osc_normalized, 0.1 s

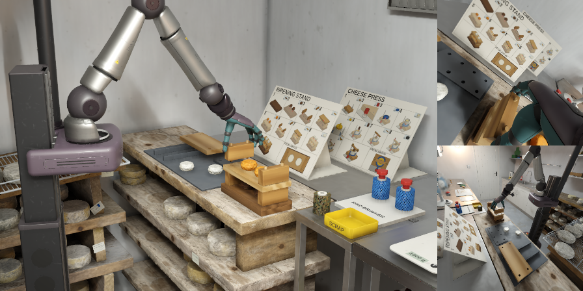R 557 148 161, 4 1 -100, 93 36 4, 96, tips 18 -13 122, 21 99 124, 4 98 124, -12 114 117, -28 111 97. Base. Camera 156 -1744 768, 16 94 -30, 99 -17 0

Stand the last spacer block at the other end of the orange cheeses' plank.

[-0.001, -0.003, -0.002, 0.000, 0.000, 0.000, -0.69, 0.000, 0.000, 0.000, 0.000, 0.000, 0.000, 0.000, 0.000, 0.000, 0.000, 0.000, 0.000, 0.000, 0.000, 0.000, 0.000, 0.000, 0.000]
